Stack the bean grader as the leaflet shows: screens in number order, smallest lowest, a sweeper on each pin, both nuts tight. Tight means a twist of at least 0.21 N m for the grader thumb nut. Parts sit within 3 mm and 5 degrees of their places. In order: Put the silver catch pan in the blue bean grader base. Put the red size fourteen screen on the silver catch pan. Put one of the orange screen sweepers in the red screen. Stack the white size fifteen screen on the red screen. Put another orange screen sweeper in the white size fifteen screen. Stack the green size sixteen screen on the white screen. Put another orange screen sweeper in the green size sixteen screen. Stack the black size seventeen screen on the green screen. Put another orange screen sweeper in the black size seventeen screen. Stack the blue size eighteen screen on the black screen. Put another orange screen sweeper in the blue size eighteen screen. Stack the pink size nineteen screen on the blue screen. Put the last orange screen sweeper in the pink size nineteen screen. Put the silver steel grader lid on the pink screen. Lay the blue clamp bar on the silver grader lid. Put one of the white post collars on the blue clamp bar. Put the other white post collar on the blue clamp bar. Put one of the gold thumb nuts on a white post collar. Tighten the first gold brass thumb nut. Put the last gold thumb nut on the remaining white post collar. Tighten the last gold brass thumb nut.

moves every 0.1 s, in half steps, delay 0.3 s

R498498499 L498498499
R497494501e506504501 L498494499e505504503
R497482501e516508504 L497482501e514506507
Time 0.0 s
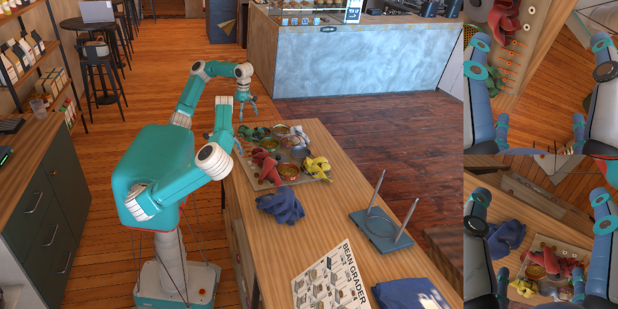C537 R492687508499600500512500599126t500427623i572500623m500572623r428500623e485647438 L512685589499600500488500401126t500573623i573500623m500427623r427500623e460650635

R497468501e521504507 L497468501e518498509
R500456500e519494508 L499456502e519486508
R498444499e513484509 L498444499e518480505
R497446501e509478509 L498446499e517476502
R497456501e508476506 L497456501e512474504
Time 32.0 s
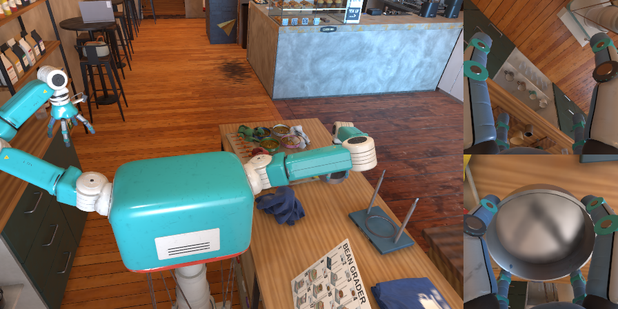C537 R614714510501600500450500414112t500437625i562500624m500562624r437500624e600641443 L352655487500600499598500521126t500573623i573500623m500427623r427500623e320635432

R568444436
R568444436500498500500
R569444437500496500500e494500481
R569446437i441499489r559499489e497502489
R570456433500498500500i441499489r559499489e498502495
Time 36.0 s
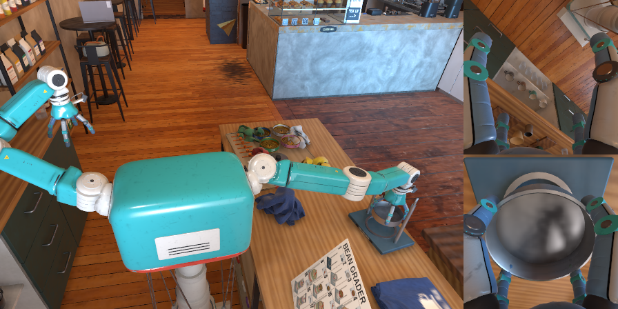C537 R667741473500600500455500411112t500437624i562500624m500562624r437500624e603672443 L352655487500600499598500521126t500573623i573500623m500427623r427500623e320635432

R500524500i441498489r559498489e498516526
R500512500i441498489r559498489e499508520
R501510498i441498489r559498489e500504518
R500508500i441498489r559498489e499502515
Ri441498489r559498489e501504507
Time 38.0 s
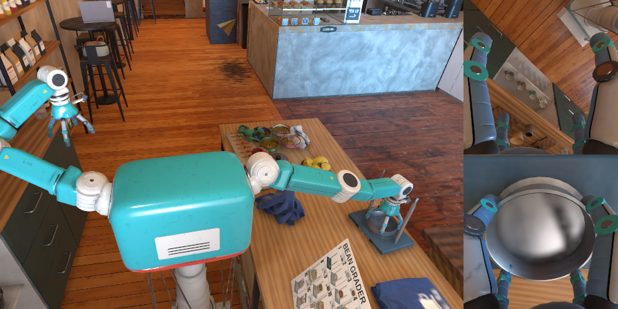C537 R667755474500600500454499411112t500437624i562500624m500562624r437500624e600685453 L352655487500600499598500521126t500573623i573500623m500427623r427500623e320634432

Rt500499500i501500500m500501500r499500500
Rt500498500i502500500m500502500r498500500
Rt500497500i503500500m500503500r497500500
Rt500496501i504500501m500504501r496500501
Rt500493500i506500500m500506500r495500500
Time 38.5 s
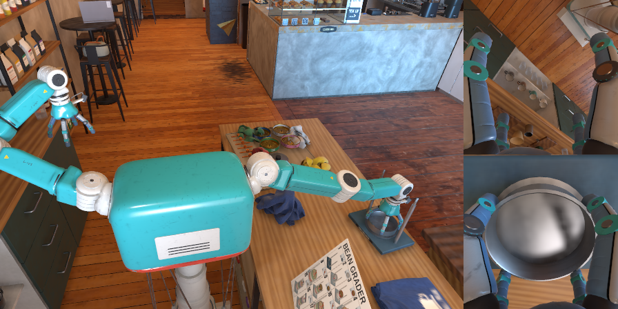C537 R667755474500600500454500411116t500434624i564500624m500564624r435500624e600685453 L352655487500600499598500521126t500573623i573500623m500427623r427500623e320634432

Rt500495499m500505499r496500499
Rt500498499i503500499
Rr498500499
R500494500
R500478500m500501500
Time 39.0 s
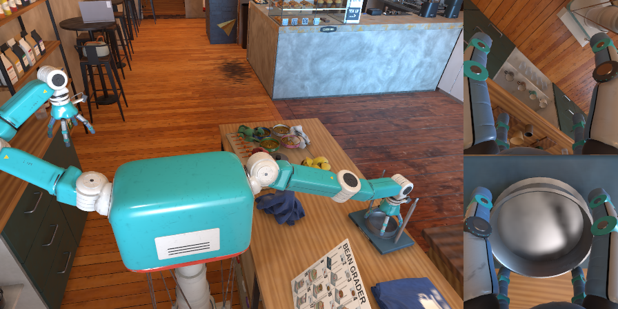C537 R667755474500600500454500411126t500427624i571500624m500571624r429500624e600684453 L352655487500600499598500521126t500573623i573500623m500427623r427500623e320634432

R500456500
R499428497e506484455
R499404497
R499396497
R500394500
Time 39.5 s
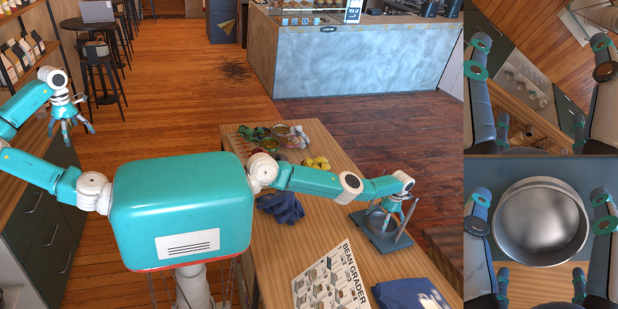C537 R667748474500600500454500411126t500427623i572500623m500573623r428500623e600683449 L352655487500600499598500521126t500573623i573500623m500427623r427500623e320634432

R500394500
R498394499
R498394499e505438498
R497396501e503432504 Le499498497
R491400513e500436509
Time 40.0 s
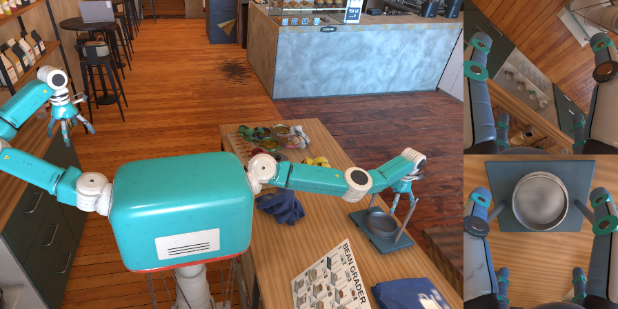C537 R667720474500600500454500411126t500427623i572500623m500573623r428500623e603672441 L352655487500600499598500521126t500573623i573500623m500427623r427500623e320635432

R478412529e499452511
R462438555500502500500e495462504
R447460574498504499500e498466508
R442470580497506501500
R440474579
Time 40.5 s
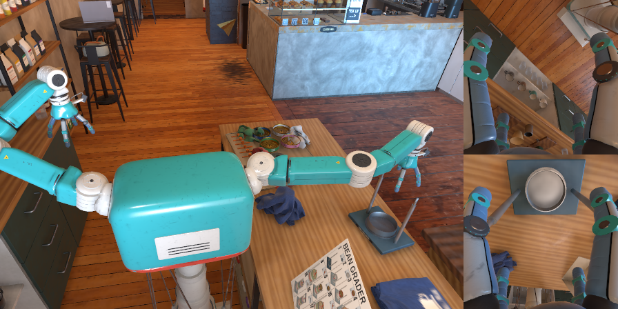C537 R664694479500600500454500411126t500427623i572500623m500573623r428500623e603656442 L352655487500600499598500521126t500573623i573500623m500427623r427500623e320634432

R439478581502504501500
R437486580502506501500
R434500578500506500500
R432512577500504500500e498496529
R431522574500504500500e499500531
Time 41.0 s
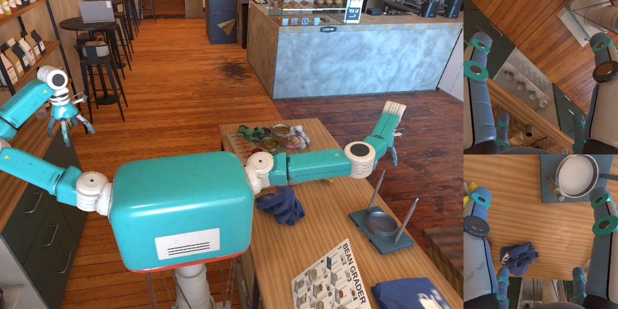C537 R647687501500600500450500413126t500427623i572500623m500573623r428500623e602650446 L352655487500600499598500521126t500573623i573500623m500427623r427500623e320634432

R430528572502506501500
R431532570502506501500
R433534566500504500500
R433538566500504500500
R431540566502504501500
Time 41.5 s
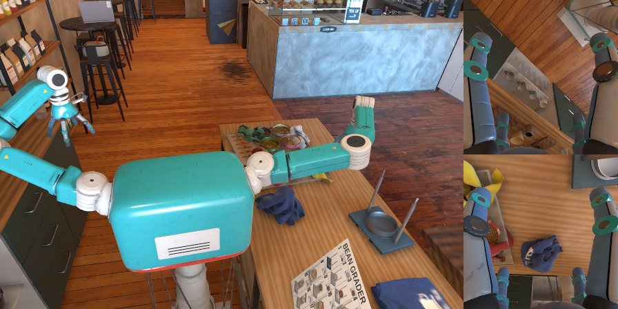C537 R628693523500600500446500416126t500427623i572500623m500573623r428500623e602648455 L352655487500600499598500521126t500573623i573500623m500427623r427500623e320634432

R432542564502504501500
R433546562500504500500
R434552560500504500500
R434556556500506500500
R436560552502506501500
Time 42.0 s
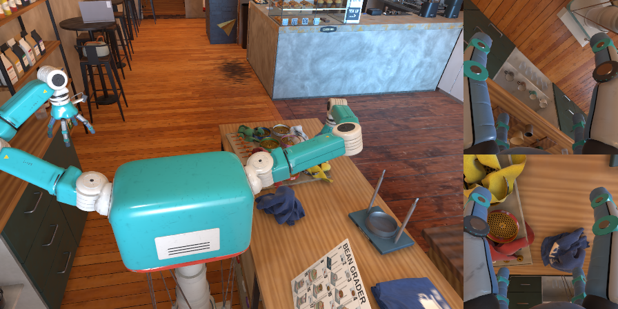C537 R610704541500600499442500418126t500427623i572500623m500573623r428500623e599644469 L352655487500600499598500521126t500573623i573500623m500427623r427500623e320634432

R438562549502504501500e468502565
R438564549500506500500
R440564550502506501500
R444570545502504501500
R453568538500504500500
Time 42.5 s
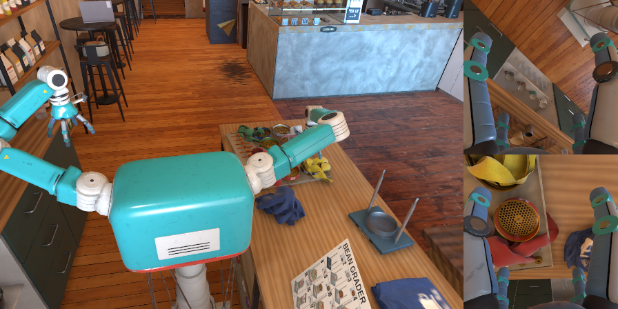C537 R592722557500600499438499421126t500427623i572500623m500573623r428500623e592643487 L352655487500600499598500521126t500573623i573500623m500427623r427500623e320634432

R468554526
R483536516
R493516505
hold
hold
